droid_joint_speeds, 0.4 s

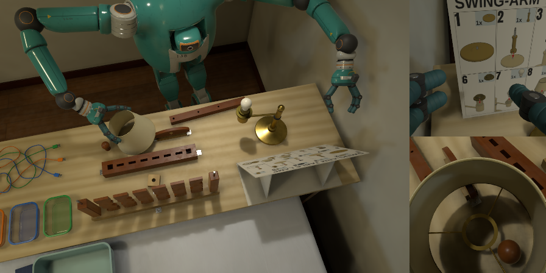R joints 104 128 -129 117 154 -40 3, 320 -407 135, 43 62 -66, 76 -65 -11, 126, tips 0 -76 145, 12 70 146, -12 76 146. L joints 77 71 -53 67 -80 46 -106, 715 362 270, 71 -34 -61, -43 -90 0, 60, tips 0 39 145, 12 -38 147, -12 -38 147. Torso joints 470. Base. Camera 983 -357 1217, -38 20 -90, 45 89 0

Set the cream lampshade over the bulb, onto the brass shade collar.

[0.00, 0.00, 0.01, 0.01, 0.00, 0.00, 0.00, 0.12, 0.000, 0.021, 0.004, 0.000, -0.018, 0.003, 0.000, -0.018, 0.008, 0.00, 0.00, 0.00, 0.00, 0.00, 0.00, 0.00, 0.53, 0.000, 0.000, 0.000, 0.000, 0.000, 0.000, 0.000, 0.000, 0.000, 0.000, 0.000, 0.000, 0.000]
